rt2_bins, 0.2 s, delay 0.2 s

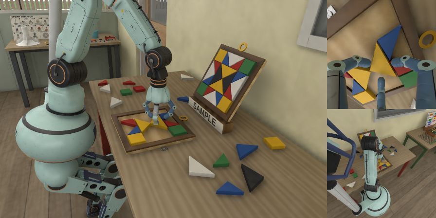R 264 -277 855, 0 0 -100, 49 -87 0, 50, tips 0 -34 134, 29 15 134, -27 15 133. Base. Camera -36 -1009 1323, 36 81 -47, 92 -39 2

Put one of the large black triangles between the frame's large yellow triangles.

0 134 161 131 127 129 138 165 128 128 128 128 128 128 128 128 129 128 128 128
